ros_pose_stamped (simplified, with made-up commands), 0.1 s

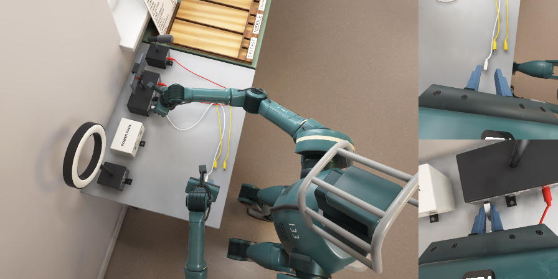R 680 -336 845, 50 -2 -87, -1 -100 2, 12. L 390 -68 897, -4 -50 -86, -100 8 0, 30. Base. Camera 381 148 1985, 3 -33 -94, -97 -24 5
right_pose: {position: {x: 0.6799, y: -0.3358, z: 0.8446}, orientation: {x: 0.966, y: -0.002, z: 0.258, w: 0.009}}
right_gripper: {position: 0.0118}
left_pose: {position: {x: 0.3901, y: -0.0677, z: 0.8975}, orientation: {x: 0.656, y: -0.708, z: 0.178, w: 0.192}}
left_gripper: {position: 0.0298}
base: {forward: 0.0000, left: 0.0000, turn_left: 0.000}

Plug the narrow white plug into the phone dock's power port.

right_pose: {position: {x: 0.6855, y: -0.3353, z: 0.8445}, orientation: {x: 0.964, y: -0.002, z: 0.267, w: 0.009}}
right_gripper: {position: 0.0005}
left_pose: {position: {x: 0.3906, y: -0.0677, z: 0.8971}, orientation: {x: 0.656, y: -0.708, z: 0.177, w: 0.193}}
base: {forward: 0.0002, left: 0.0000, turn_left: 0.000}
